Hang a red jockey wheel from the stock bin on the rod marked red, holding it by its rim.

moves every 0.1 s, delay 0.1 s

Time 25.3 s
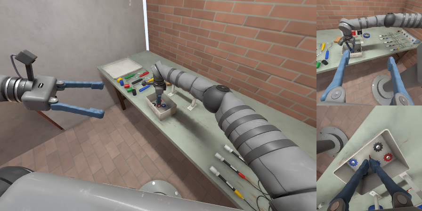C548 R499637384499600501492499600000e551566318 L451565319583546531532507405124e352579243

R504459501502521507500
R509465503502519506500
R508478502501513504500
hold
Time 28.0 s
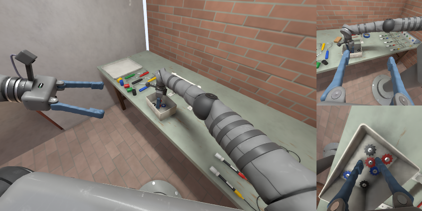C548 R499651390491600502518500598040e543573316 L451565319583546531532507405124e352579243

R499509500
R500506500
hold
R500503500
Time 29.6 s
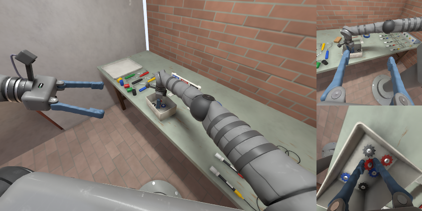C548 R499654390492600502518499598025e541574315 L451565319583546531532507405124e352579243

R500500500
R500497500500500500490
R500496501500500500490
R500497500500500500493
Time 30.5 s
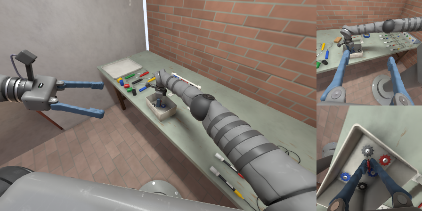C548 R499653390492600502518499598007e541573315 L451565319583546531532507405124e352579243

R501496504
hold
R500497502
hold
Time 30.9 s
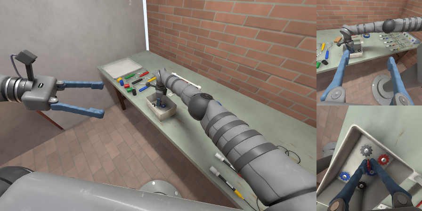C548 R499652391492600502518500598007e538572315 L451565319583546531532507405124e352579243

hold
hold
R500502500
R500504500500500500510
R499504499500500500505
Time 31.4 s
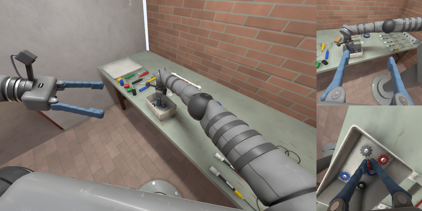C548 R499652391492600502518499598007e538572315 L451565319583546531532507405124e352579243

hold
R500501500
hold
hold
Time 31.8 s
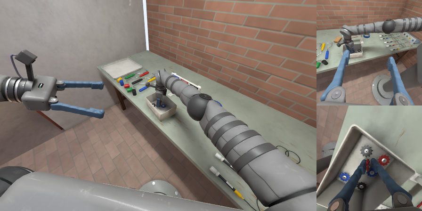C548 R499653391492600502518499598012e537572315 L451565319583546531532507405124e352579243

hold
hold
R500498500
R500490500
R501482500
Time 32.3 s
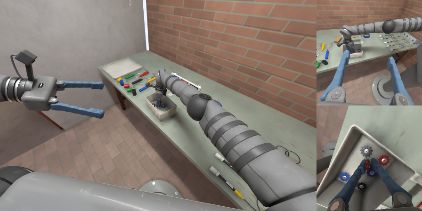C548 R499653391492600502518499598012e537572315 L451565319583546531532507405124e352579243

R501483500
R500489499
hold
hold
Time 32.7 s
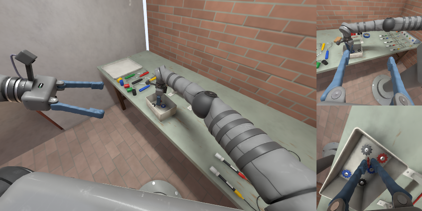C548 R499648391492600502518499598012e542571316 L451565319583546531532507405124e352579243

hold
R500500500499500500488
hold
R500500500
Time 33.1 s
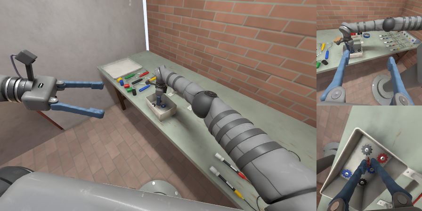C548 R499648391492600502518500598012e542570316 L451565319583546531532507405124e352579243

hold
hold
hold
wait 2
R500496500
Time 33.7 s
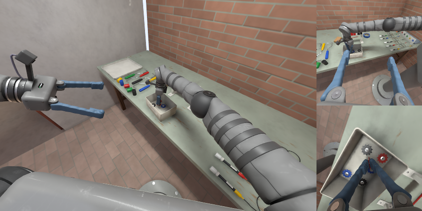C548 R499648391492600501518500598002e540570316 L451565319583546531532507405124e352579243

R500491500
R500480501
R500470500500501501500
R499458500501506502500
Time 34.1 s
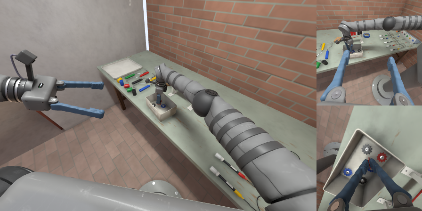C548 R499644391492600502518500598002e542569316 L451565319583546531532507405124e352579243

R501451500502512504500e540485507
R507447500503517506500
R515449500503519507500
R529457501503520507500
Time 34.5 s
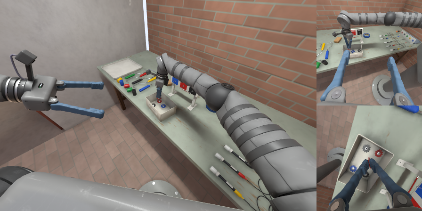C548 R500628391488599506531498595002e553564319 L451565319583546531532507405124e352579243

R540467502503520507500
R549478502503520507500
R553485504503520507500
R555491506503520507500
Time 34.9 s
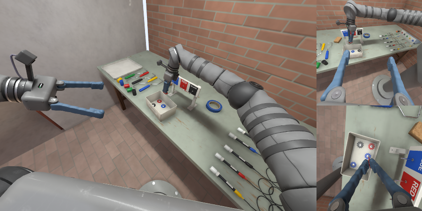C548 R513617392483598514553497585002e573562318 L451565319583546531532507405124e352579243

R554495508503520507500e546513485
R547498509502517506500e536513487
R536499509502513504500
R524500509501509502500
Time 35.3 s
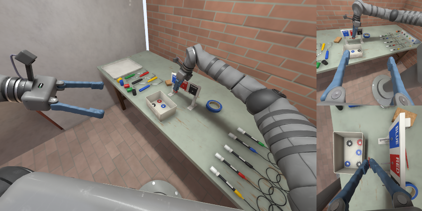C548 R530615395479595521570500572002e590565314 L451565319583546531532507405124e352579243

R515500507501505501500
R509501505
hold
R502500502
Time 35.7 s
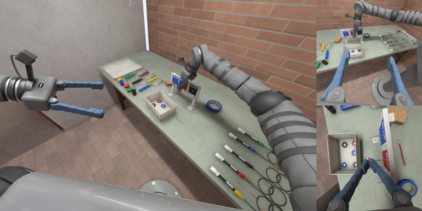C548 R535615397479595523574500567002e593566312 L451565319583546531532507405124e352579243

hold
hold
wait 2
R499500502499498501500
R499500504498497503500
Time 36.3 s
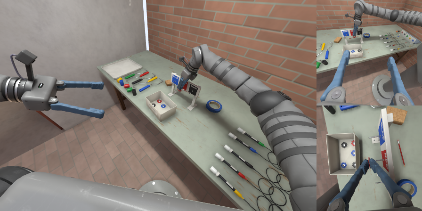C548 R536615397479595523574500567002e593566312 L451565319583546531532507405124e352579243

R500499505
R502500504
R503500503500499500500
R503500503
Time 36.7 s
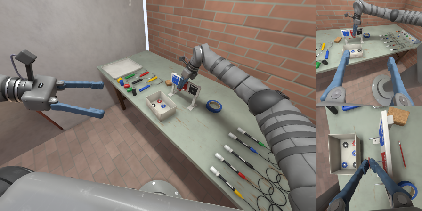C548 R535615398476595521572503569002e592566313 L451565319583546531532507405124e352579243

R503500503
hold
R502500502
hold
